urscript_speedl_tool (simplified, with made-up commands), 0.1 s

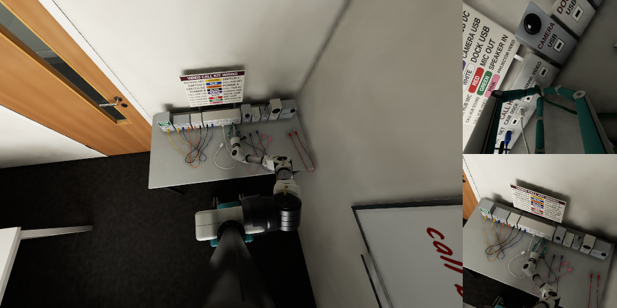R 12 1164 695, -11 26 96, 3 97 -26, 16, tips 0 -14 199, 13 8 200, -12 7 199. Base. Camera 1203, 0 93 36, 100 0 0

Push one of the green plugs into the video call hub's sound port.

speedl(in_tool([0.000, 0.000, 0.000, 0.00, 0.00, 0.00]), a=5)
rq_move(233)
set_thumb([0.000, 0.000, 0.000])
set_index([0.000, 0.000, 0.000])
set_middle([0.000, 0.000, 0.000])
set_base([0.000, 0.000, 0.00])
